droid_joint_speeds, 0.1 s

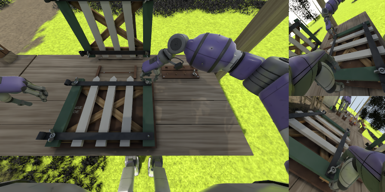R joints 90 35 -79 91 96 -58 -43, 482 -26 914, 0 0 -100, 0 100 0, 31, tips 15 16 124, 14 82 125, 6 43 74, -10 40 66. L joints 91 108 -82 108 129 -61 -74, 311 430 991, 0 0 -100, -50 87 0, 36, tips 15 -21 124, 24 -72 126, 6 -72 125, -10 -40 66. Torso joints 460. Base. Head 0 60. Camera 139 0 1330, 50 0 -87, 0 -100 0

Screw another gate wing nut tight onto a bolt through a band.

[0.00, 0.00, 0.00, 0.00, 0.00, 0.00, 0.00, 0.68, 0.000, 0.000, 0.000, 0.006, -0.015, 0.001, 0.000, 0.000, 0.000, 0.000, 0.000, 0.000, 0.00, 0.00, 0.00, 0.00, 0.00, 0.00, 0.00, 0.62, 0.000, 0.000, 0.000, 0.000, 0.000, 0.000, 0.000, 0.000, 0.000, 0.000, 0.000, 0.000, 0.000, 0.000, 0.000, 0.00, 0.00, 0.00]
